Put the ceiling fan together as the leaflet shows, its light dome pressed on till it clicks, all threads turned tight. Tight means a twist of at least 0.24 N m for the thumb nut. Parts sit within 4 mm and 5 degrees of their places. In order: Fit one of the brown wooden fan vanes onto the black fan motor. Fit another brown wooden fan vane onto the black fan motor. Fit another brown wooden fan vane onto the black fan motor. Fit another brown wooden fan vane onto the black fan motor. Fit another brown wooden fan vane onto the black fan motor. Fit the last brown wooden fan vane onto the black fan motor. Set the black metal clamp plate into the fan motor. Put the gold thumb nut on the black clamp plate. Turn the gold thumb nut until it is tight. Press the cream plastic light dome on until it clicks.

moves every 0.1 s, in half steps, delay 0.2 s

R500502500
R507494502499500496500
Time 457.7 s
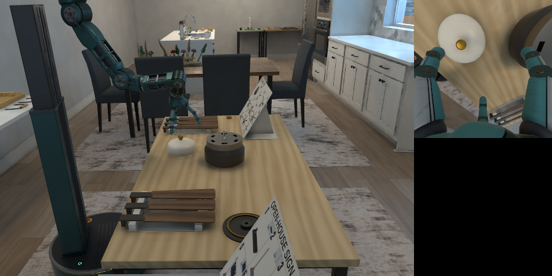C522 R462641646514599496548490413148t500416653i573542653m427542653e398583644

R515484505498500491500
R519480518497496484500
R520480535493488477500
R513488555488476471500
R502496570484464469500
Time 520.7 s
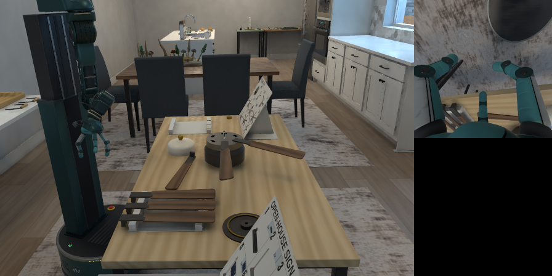C522 R367654602498599487574511566085t500442653i529517653m446531652e345616675

R616468511472466477500t500512500m511494500
R624476514470462475500t500505500m511494500
R629484520472458474500t500505500m509495500
R630492527475454477500t500506499i493496498m506497499
R628502537480450480500t500502500i500500499m501499500
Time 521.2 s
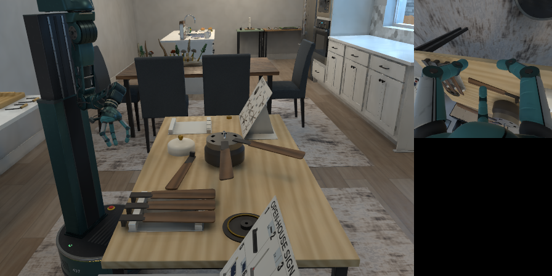C522 R395644604522591466555517582065t500459653i533519653m462522652e340615673

R627510545484448485500i501501500m502499500
R624518551491444492500
R624524554497442500500
R621532554505442509500
R618538553512442516500
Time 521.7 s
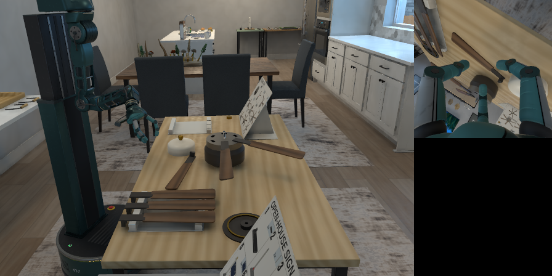C522 R429645615548582471515525596060t500462653i533519652m467519652e341616668

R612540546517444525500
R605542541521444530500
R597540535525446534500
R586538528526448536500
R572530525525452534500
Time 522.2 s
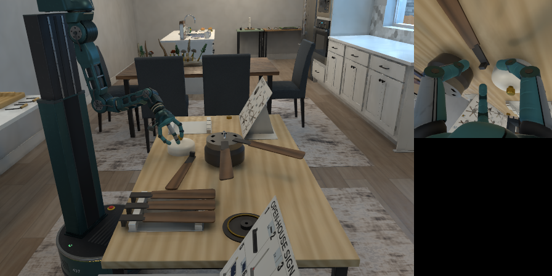C522 R458654629537593505463509592060t500462653i533519652m467519652e364616661

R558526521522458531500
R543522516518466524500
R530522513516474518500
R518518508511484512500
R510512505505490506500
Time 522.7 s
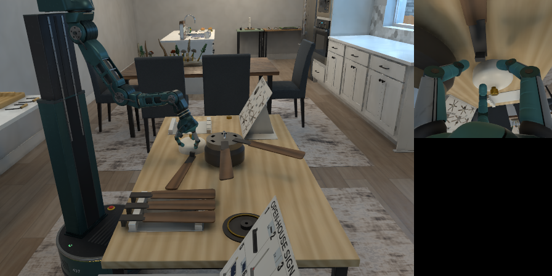C522 R473662636503595532433478571060t500462653i533519652m467519652e394604651

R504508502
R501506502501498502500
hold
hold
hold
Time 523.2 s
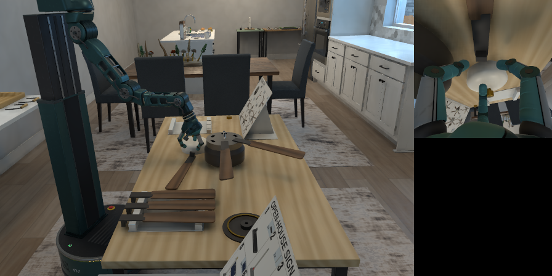C522 R474664637496593536430472565060t500462653i533519652m467519652e402599648

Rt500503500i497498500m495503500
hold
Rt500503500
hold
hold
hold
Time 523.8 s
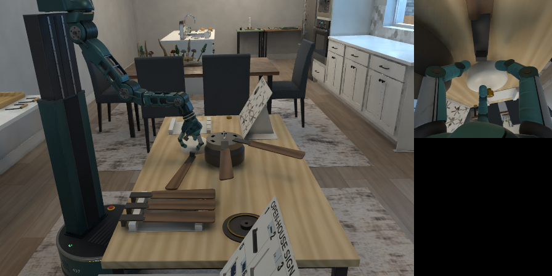C522 R474664637496593536430472565059t500464653i530518652m463521652e402599648

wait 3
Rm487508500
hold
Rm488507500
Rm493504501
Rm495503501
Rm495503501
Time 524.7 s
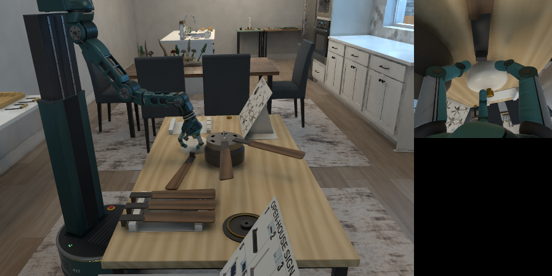C522 R474664637496593536430472565068t500465653i530517652m450529652e402599648

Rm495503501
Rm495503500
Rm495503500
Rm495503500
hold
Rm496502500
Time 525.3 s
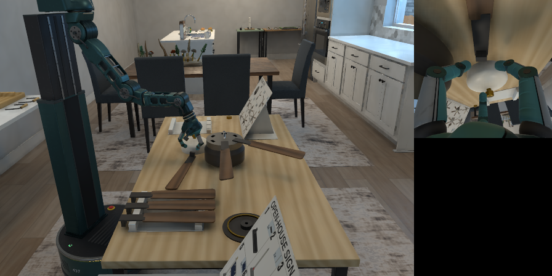C522 R474664637496593536430472565076t500465653i530517652m439535654e402599648

Rm496502500
R502508499506500498500m496502500
R500514497512502495500m496503500
R498518494520504493500m495503499
R498524494525504492500m495503499
R499528498525504492500
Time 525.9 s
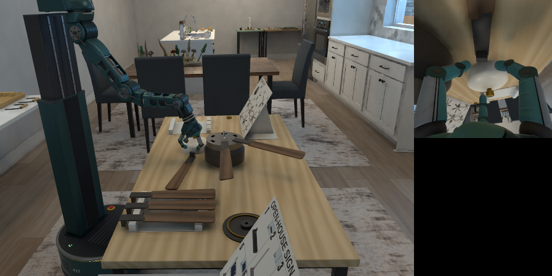C522 R474665637498592540429470564082t500465653i530517652m432539654e402599647

R500530500520504493500
R500532503514502495500
R502532506
R502526506502500499500
R503516503502500499500
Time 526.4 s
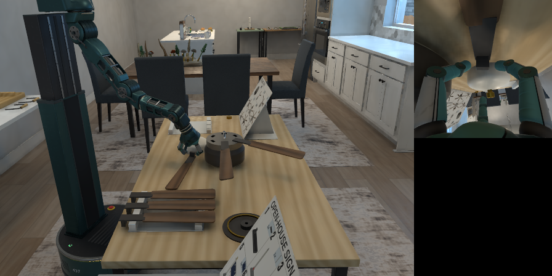C522 R474672638505582557429462560086t500465653i530517652m427542653e402596641

hold
hold
hold
R500504500
hold
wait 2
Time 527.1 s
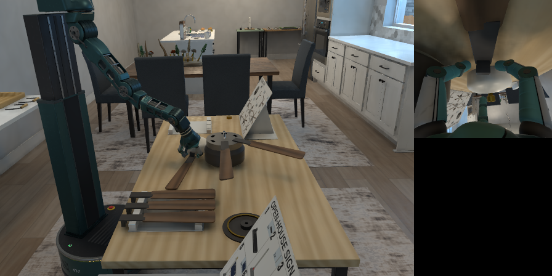C522 R474674638505581558429462559086t500465653i530517652m427542653e404595641

Rt500507503i494497502
hold
Rt500507503i494497502
Rt500511500i494497501
Rt500513498i494497501
Rt500515497i493496500
Rt500515496i492496500
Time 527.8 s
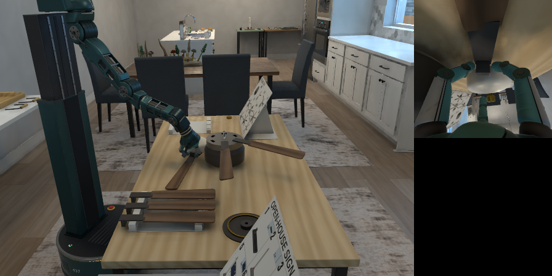C522 R474674639505581558429462559074t500475656i524514655m427542653e404595641

Rt500516494i491495498
Rt500519492
Rt500520490
Rt500520489
Rt500519488
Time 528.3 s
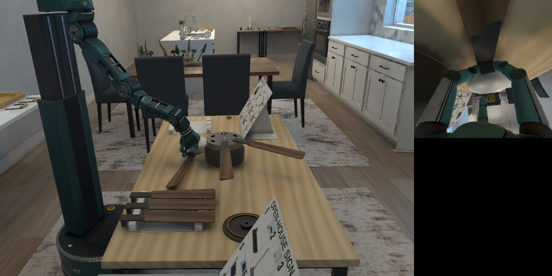C522 R474674638505581558429462559067t500488654i526515658m427542653e404595641

hold
hold
hold
R503504500
hold
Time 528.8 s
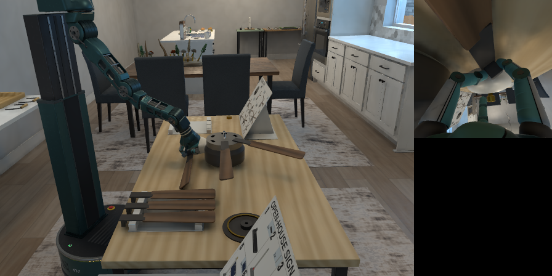C522 R474674638505581558429462560066t500502646i533519659m427542653e404595641

hold
hold
R502490499494506500500
R500470497492510499500
R500446494500510500500
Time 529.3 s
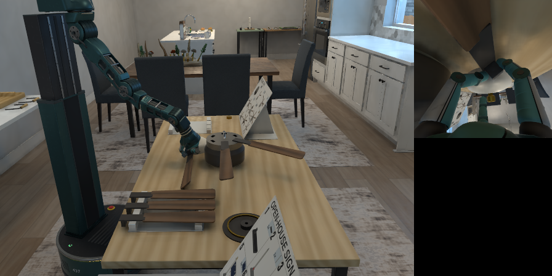C522 R474674638505581558429462560068t500504645i533519659m427542653e404595641

R501430489511508501500
R500424482521506500500
R499426477527502500500
R500426473528500499500
R501426470527500500500
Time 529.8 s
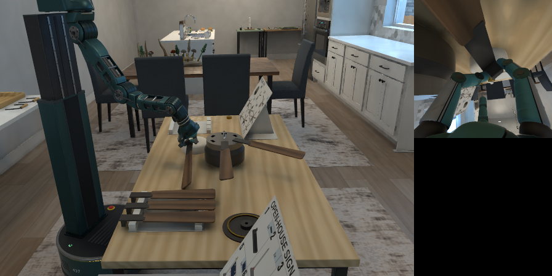C522 R474660636510579561434460563069t500505645i533519659m427542653e398599642

R499428466523502502500
R500430463518506503500
R501432459512510505500
R500434455505512506500
R499436450498516510500
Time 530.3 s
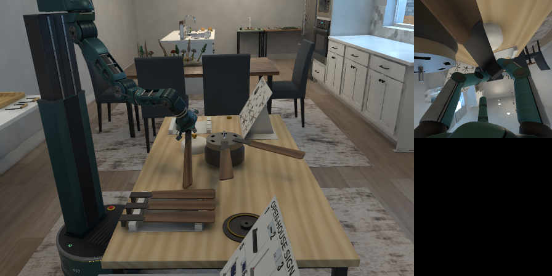C522 R474640629512564576436446555069t500505645i534519659m427542653e401593631

R498440449492520512500
R498442446485520516500
R498446443480520517500
R500450442476522518500
R500452439472524522500
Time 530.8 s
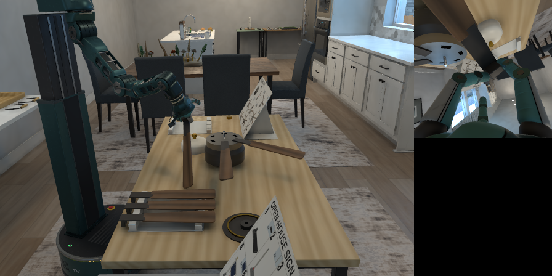C522 R474621614517569570453444568070t500506644i534520659m427542653e404587625

R501456438469524525500
R501462441467524526500
R498472452470530518500
R497478466478538506500
R493488482489544491500
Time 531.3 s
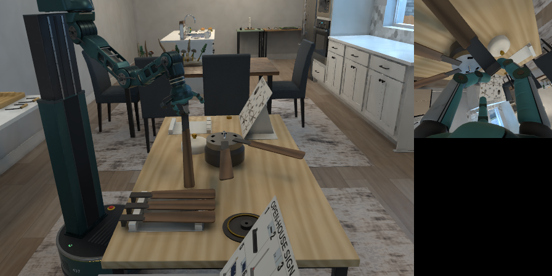C522 R474610597514588546481457588071t500508643i534520659m427542653e411577622

R492494494496546480500
R490500501499546474500
R491500502499544474500
R493502504499544474500
R494502505500544473500
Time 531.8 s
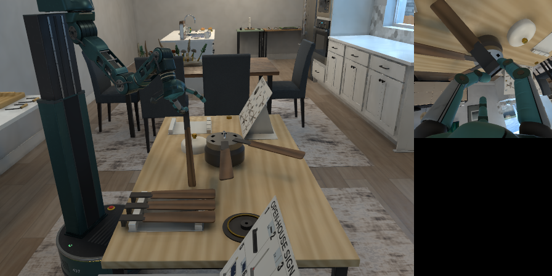C522 R472607594541587528513464592071t500508643i534520659m427542653e406585626

R494504508500546473500
R494504508499546474500
R495506510499546474500
R496508511500544473500
R498510510500544473500
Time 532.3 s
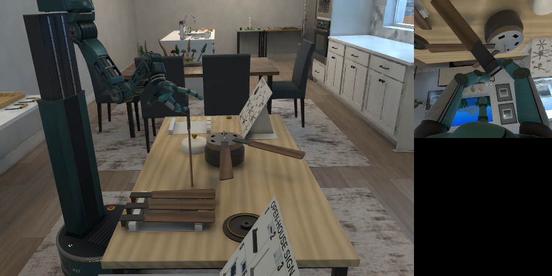C522 R471607594567574504541458581071t500507643i534520659m427542653e397597634

R499510511500544473500
R499510511499546474500
R501512513500546476500
R501512513500546473500
R503514513500546473500
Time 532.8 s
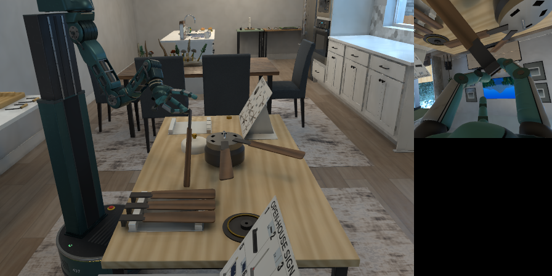C522 R471609596579556473559446561071t500508643i534520659m427542653e389606645

R503516513500546473500
R505516514499546474500
R508514515499546474500
R509516513500546473500
R511516512500546473500
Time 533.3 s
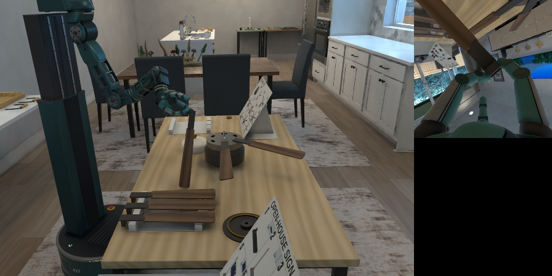C522 R472611599572537441564432535072t500508642i534520659m427542653e385609654

R509516513500544473500
R505512512500542473500
R494514511500536473500
R471518512496514474500
R445524516493492480500
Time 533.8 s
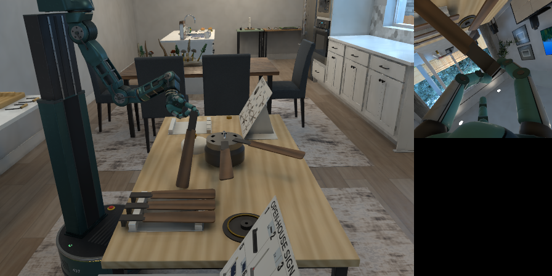C522 R473614602551522417555417511073t500510641i534520659m427542653e390607659

R429530519491478487500
R429536525491472492500
R433544527496472498500
R437548526504476502500
R441550520512478505500
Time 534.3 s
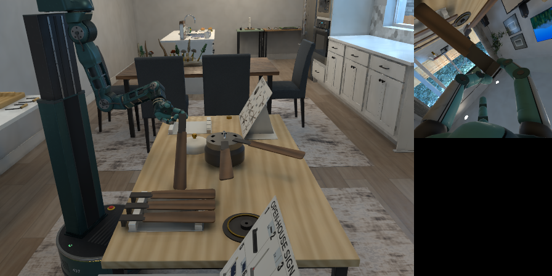C522 R459621607562510423541411522073t500511640i534520659m427542653e369615663

R442554519518480508500
R442556516521482511500
R444558515522484513500
R448562511523486514500
R453564510523490514500
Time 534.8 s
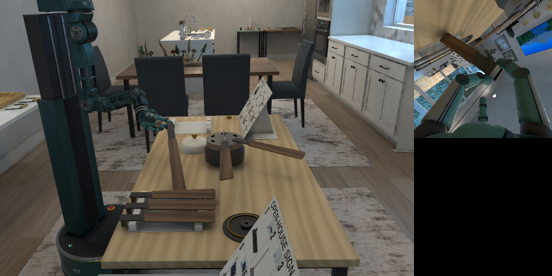C522 R443635613575524438543411517074t500513638i533519659m427542653e346616666

R458568510523492517500
R464572510521492518500
R470574511519494518500
R476576513513496515500
R483580514505498512500
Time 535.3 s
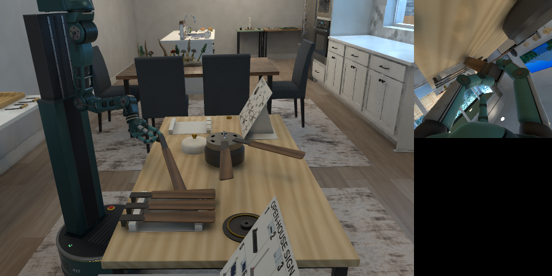C522 R432652616575546451554416504074t500515636i532519659m427542653e338615670

R486582515498500510500
R489580512497502508500
R494572508499502508500
R497550503504502510500
R500526500506502510500
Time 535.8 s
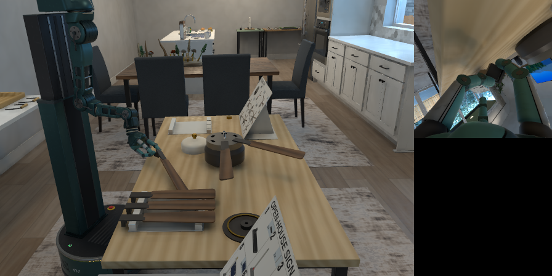C522 R428673620570553453562421502075t500516635i532519659m427542653e337615670

R500510500507502508500
hold
hold
hold
hold
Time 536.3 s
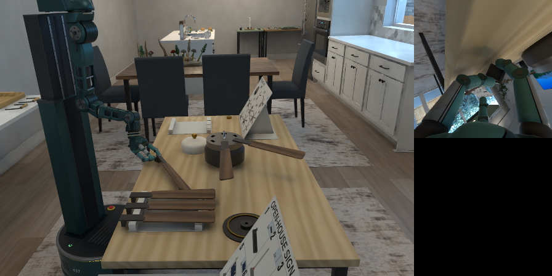C522 R428678620566559454566425499075t500516635i532518659m427542653e341616669

hold
hold
hold
Rt500483515i499500500
Rt500481515
R500502500t500484512i499499500
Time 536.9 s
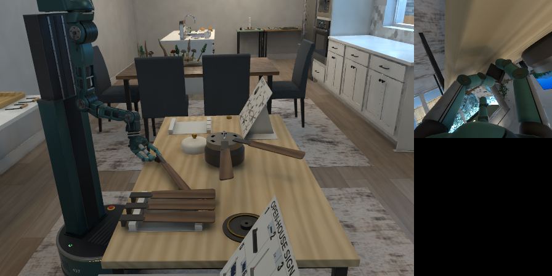C522 R428678620566559454566425499075t500516635i532518659m427542653e341616669

Rt500488505
Rt500497501
Rt500501499
Rt500505498
Rt500505498
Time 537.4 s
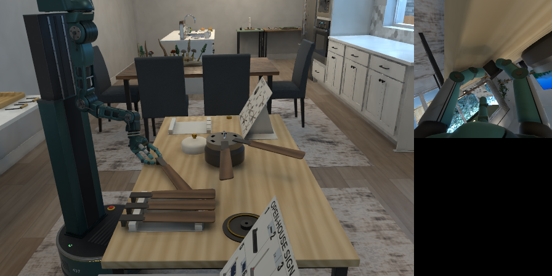C522 R428677620566559454566425499068t500495651i532519660m427542653e341616669

Rt500505497
Rt500504497
Rt500503497
Rt500502498
R500500503
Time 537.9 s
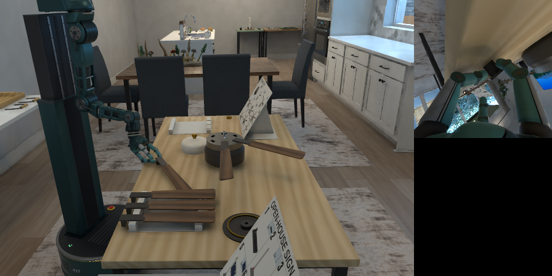C522 R428677620566559454566425499066t500502647i532519660m427542653e341616669

R492496515
R484490527
R483480541506506500500
R490470549513516499500
R509466537524528500500
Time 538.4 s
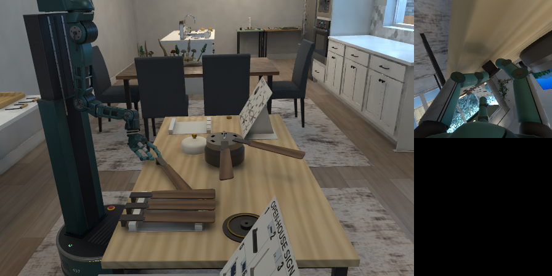C522 R425676624566559454566425498067t500504645i532519660m427542653e338615669

R531464518534536499500
R547464496541542496500
R551466482547544490500
R540470473549544483500
R528476468546544476500
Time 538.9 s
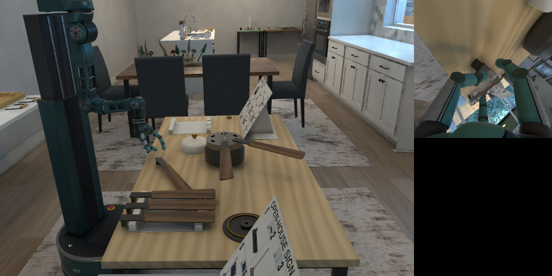C522 R431666630553571454558430459067t500504645i532519660m427542653e345616666

R515480466542544472500
R508484467539546469500
R507486465538548467500
R510488462537550470500
R513488460537550473500
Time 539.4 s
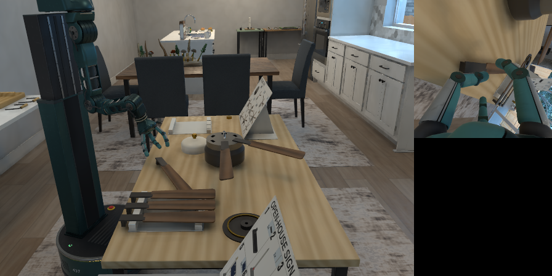C522 R436660622554575462517446418067t500504645i532519660m427542653e353617664

R515488460534552475500
R517486459534554478500
R520486459533556480500
R521488460532556482500
R521490460532558485500
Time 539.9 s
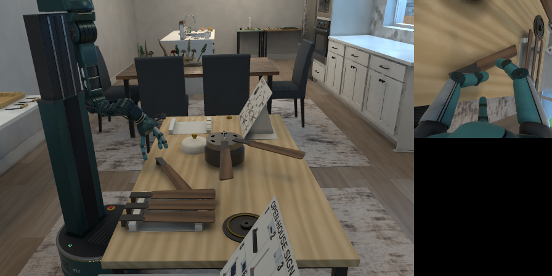C522 R440656611552576461465477409067t500504645i532519660m427542653e355617662

R521492463533560489500
R522496465532560494500
R524500466531560499500
R523504469532560504500
R526508472532560506500
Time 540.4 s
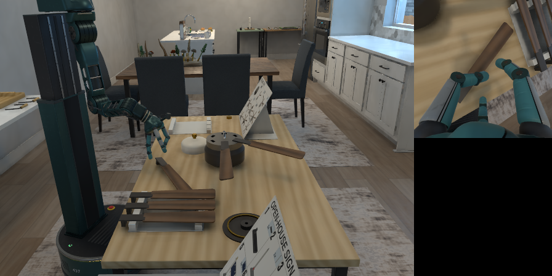C522 R445654601538583459421506439067t500504645i532519660m427542653e359616658

R526510472531560508500
R527512473530560511500
R527514476533560514500
R525516480532558515500
R521518484530556516500
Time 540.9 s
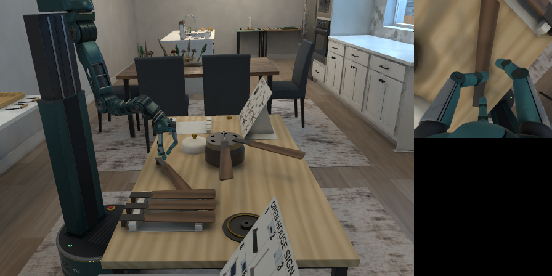C522 R451656594511595471401509491067t500504645i532519660m427542653e373613649

R516520488527552516500
R515520490523546514500
R510526494518536511500
R505530496512526508500
R502526499507514505500
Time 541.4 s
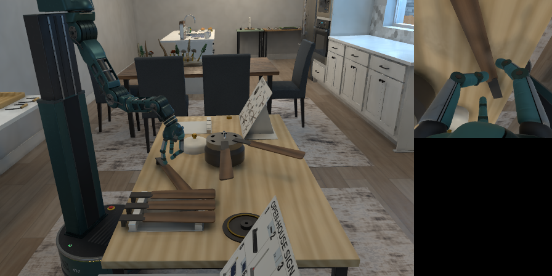C522 R455660591491599494406494534067t500504645i532519660m427542653e390603638

R502516499501506502500
hold
hold
R500504500500500500500
R500504500
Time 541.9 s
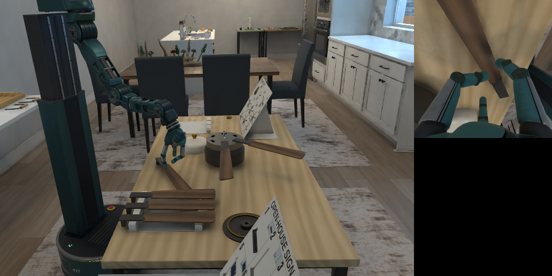C522 R456665590487599501412488545067t500504645i532519660m427542653e394600635

Rt500490507i505503498m502499500
Rt500483504m502499499
Rt500483504i503502498m503499500
Rt500472509i498499498m504498500
Rt500472507i496498497m504498500
